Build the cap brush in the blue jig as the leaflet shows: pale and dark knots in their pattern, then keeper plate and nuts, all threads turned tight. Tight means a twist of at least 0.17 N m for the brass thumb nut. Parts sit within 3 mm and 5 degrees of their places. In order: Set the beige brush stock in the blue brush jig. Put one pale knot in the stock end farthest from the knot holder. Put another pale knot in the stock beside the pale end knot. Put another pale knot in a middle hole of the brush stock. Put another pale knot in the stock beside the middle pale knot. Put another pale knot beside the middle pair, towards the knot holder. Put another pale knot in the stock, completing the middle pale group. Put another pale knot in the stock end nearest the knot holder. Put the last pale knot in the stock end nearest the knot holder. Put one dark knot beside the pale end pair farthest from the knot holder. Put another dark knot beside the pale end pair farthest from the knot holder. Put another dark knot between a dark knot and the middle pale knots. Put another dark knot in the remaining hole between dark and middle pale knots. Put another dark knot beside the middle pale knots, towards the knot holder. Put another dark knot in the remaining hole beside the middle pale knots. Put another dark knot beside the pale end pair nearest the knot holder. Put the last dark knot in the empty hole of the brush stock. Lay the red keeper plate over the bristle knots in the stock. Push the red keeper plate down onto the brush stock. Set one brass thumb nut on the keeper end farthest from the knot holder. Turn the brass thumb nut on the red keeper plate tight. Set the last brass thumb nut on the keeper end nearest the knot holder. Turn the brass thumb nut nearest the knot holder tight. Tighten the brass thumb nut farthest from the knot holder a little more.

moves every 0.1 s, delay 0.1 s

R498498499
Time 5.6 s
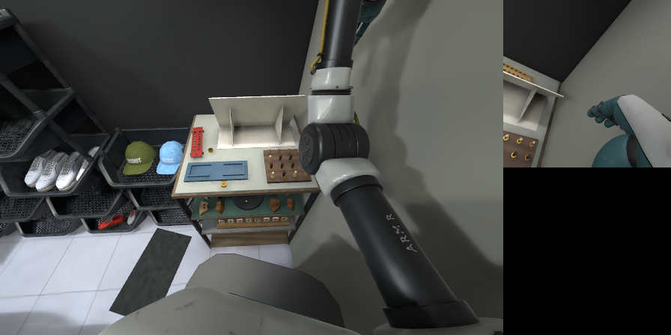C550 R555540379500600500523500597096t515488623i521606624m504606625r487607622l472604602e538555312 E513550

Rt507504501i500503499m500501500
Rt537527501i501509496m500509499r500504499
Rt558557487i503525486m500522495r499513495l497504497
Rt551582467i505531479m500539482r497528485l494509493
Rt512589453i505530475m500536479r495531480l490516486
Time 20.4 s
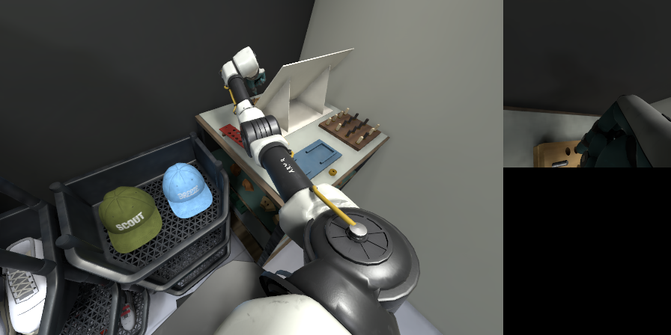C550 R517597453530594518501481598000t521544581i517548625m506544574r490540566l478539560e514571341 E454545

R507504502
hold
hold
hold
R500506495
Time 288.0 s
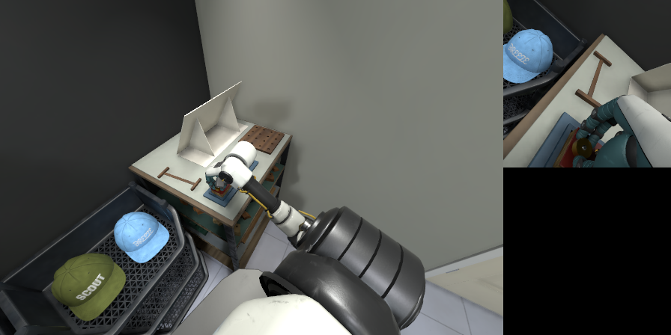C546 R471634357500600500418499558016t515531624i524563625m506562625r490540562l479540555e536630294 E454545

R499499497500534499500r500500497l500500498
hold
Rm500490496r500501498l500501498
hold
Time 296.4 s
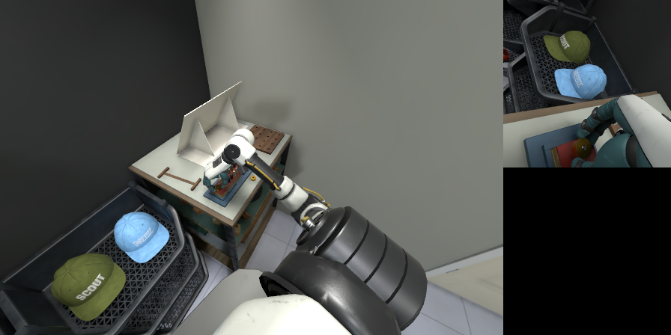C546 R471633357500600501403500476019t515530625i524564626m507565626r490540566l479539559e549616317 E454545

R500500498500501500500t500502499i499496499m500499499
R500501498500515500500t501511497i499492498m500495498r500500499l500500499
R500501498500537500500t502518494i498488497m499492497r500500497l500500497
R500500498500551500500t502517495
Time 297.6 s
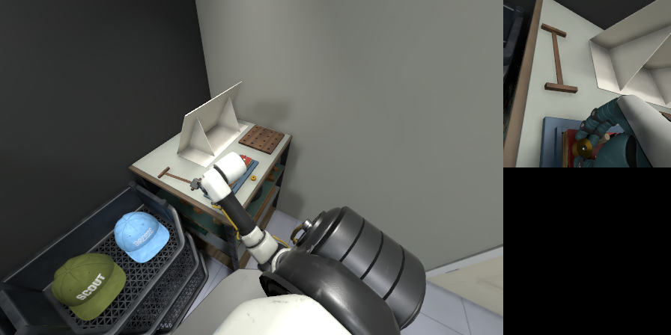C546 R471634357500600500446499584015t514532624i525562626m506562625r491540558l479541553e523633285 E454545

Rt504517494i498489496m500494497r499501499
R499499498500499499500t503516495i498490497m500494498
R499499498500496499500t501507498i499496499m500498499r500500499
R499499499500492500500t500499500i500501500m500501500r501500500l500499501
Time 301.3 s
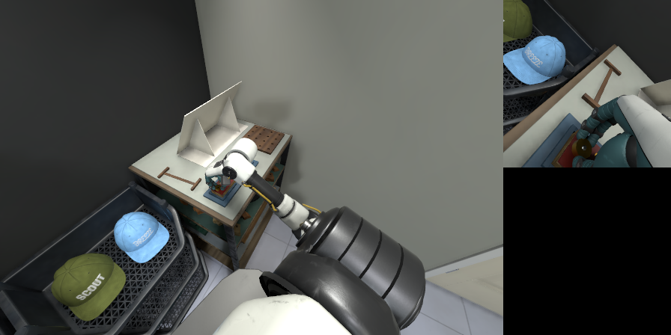C546 R471633357500600500404500530017t515531624i524563625m506563625r490540557l478541552e548623306 E454545

hold
Rt502511497i499495498m500495498
Rt501503499i500498499m500498499
Rt500499500i500501500m500501500l500500501
Rt500497500i500503500m500503500
Rt500494500i500506500m500505500r500500501
Rt501494500i500506500m500506500r500500503l500500503
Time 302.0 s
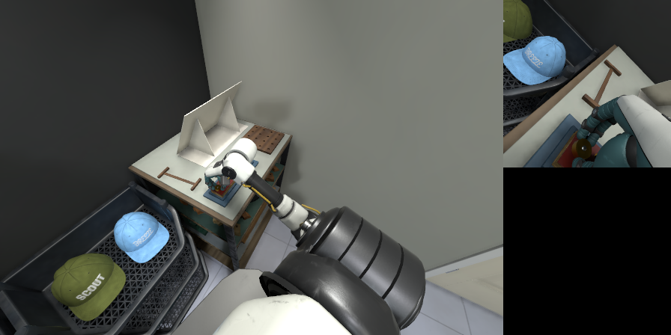C546 R470633357500600500404500529022t514528624i524565625m506565625r490541557l478541552e548623306 E454545

Ri500503500m500504500r500499503l501498505
Rt501498500r500501505l500499504
R500498499r500499505l500500503
R500487498l500500502
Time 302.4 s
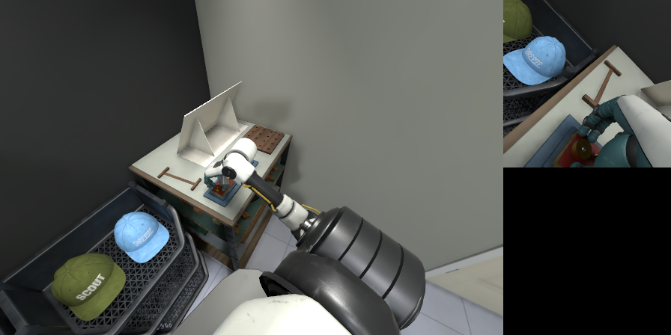C546 R470633357500600500404500530032t515523624i524570625m506570625r490541562l478540556e548623307 E454545

R501475498501502500500r500499503
R505470499501507499500r500500502
R511474501501512499500l500500501
R515482502500516498500
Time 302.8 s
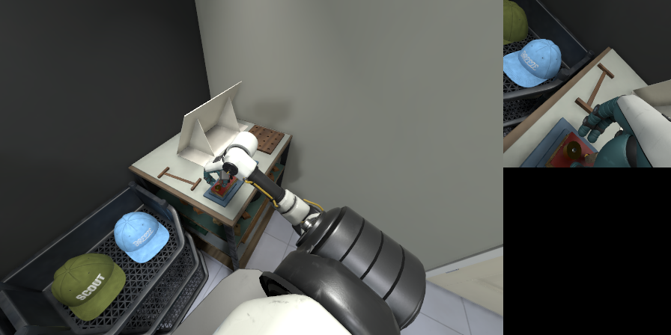C546 R472624357501600501406500535032t515523624i524570625m506570625r490540565l478540558e551619312 E454545

R516490503500518498500
R515494505500519499500
R514496507500520499500l501499501
R514497508500519499500
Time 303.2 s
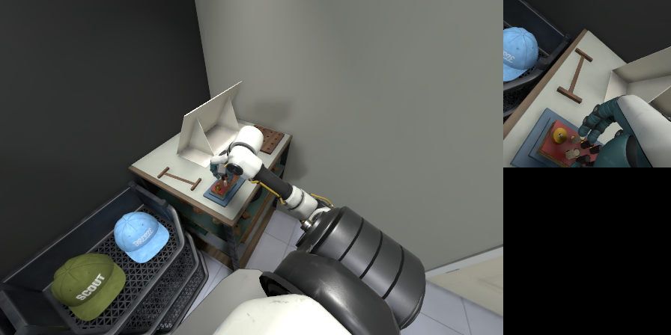C546 R479620360502600501418502557032t515523624i524570625m506570625r490540566l478540559e556616313 E454545

R514498508500519499500
R514499509500519499500
R513500510500519500500
R513502510500519500500
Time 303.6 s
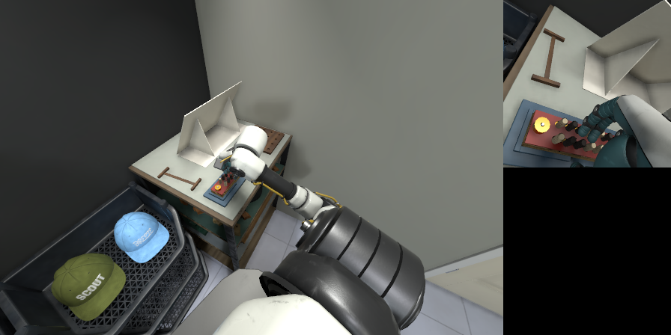C546 R485619364503600499436502577032t515523624i524570625m506570625r490540566l479539560e559614313 E454545

R513502510500519499500
R513502509500519499500
R512502509500520500500
R513504509500519500500
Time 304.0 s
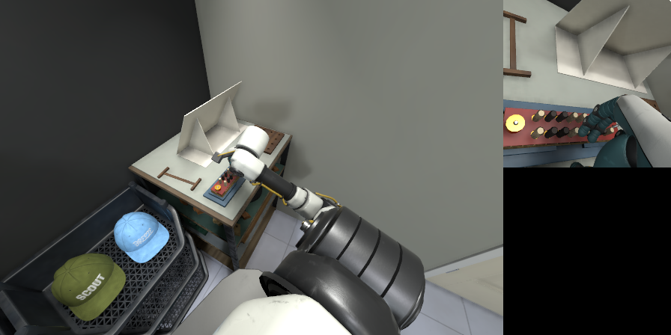C546 R491620369503600498458503591032t515523624i524570625m506570625r490540566l479539560e558615313 E454545

R513504509500519500500
R513505508500519500500
R512505507501519500500
R511505506501519500500
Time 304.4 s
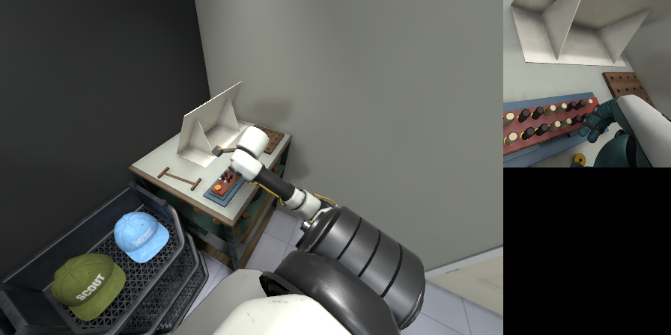C546 R497622373502600497484503599032t515523624i524570625m506570625r490540566l479539560e556617311 E454545

R511505506501519500500
R510506505501519500500
R510507505501520499500
R508507504501519500500
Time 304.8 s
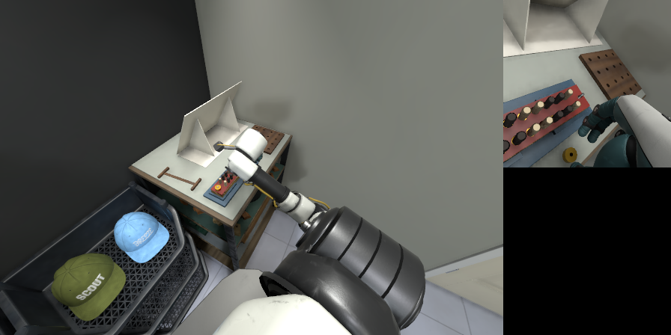C546 R502624376501600498510502599032t515523624i524570625m506570625r490540566l479539560e551620309 E454545

R507508503501519500500
R506516502502517500500
R504524501502515499500
R502528500502509499500
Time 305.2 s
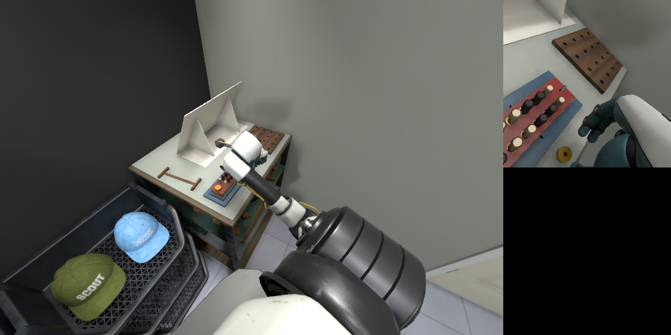C546 R505629378500600500535500594032t515523624i524570625m506570625r490540566l479539560e544624305 E454545

R500524499501504500500
R500515499
hold
hold
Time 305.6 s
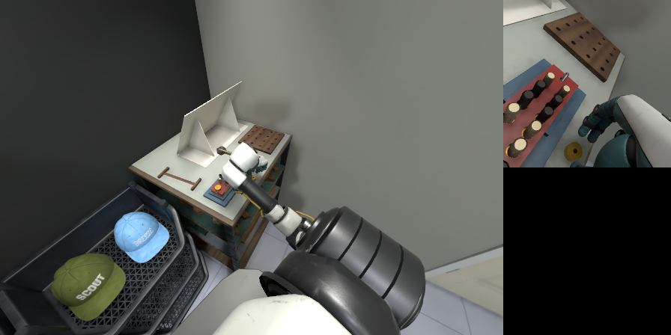C546 R505638378500600500541500591032t515523624i524570625m506570625r490540566l479539560e544626302 E454545

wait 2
R499501498t500501500m500499500
R499509498t500505500i500496500m500495500
R500517498
R500517498t500504500m500495500
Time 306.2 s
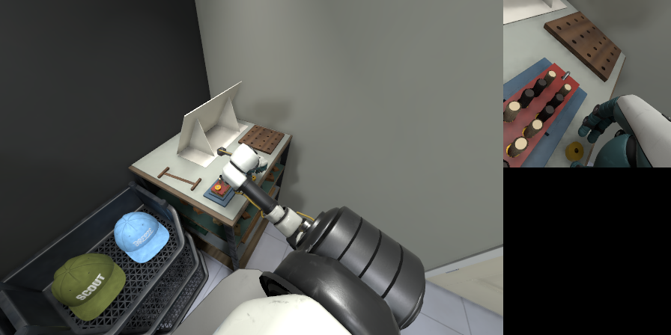C546 R505640378500600500540500591027t515526624i524568625m506568625r490540566l479539560e544627300 E454545

R500510499t500504500i500496500m500495500
Rt500504500i500496500m500501500
Ri500496500m500502500
Rt500501500i500501500m500499500
